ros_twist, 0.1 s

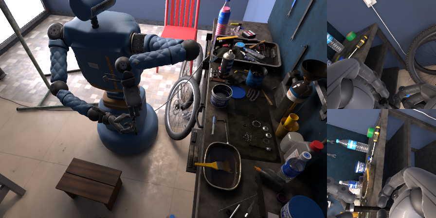R 502 311 85, -42 88 22, 77 47 -43, 0, tips 17 36 108, 24 52 109, 6 45 63, -14 43 56. L 503 303 145, 1 0 -100, -81 -58 -1, 8, tips 17 -34 123, 25 -59 124, 6 -58 124, -14 -43 56. Camera 1057 563 876, -63 -13 -76, -20 98 0

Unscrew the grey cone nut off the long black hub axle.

right_twist: {linear: {x: 0.001, y: -0.001, z: 0.000}, angular: {x: 0.00, y: 0.00, z: 0.00}}
right_gripper: {position: 0.000}
right_thumb: {thumb_x: 0.000, thumb_y: 0.000, thumb_z: 0.000}
right_index: {index_x: 0.000, index_y: 0.000, index_z: 0.000}
right_middle: {middle_x: 0.000, middle_y: 0.000, middle_z: 0.000}
right_ring: {ring_x: 0.000, ring_y: 0.000, ring_z: 0.000}
left_twist: {linear: {x: -0.004, y: 0.003, z: 0.011}, angular: {x: 0.00, y: -0.01, z: 0.06}}
left_gripper: {position: 0.000}
left_thumb: {thumb_x: 0.000, thumb_y: 0.000, thumb_z: 0.000}
left_index: {index_x: 0.000, index_y: 0.000, index_z: 0.000}
left_middle: {middle_x: 0.000, middle_y: 0.000, middle_z: 0.000}
left_ring: {ring_x: 0.000, ring_y: 0.000, ring_z: 0.000}
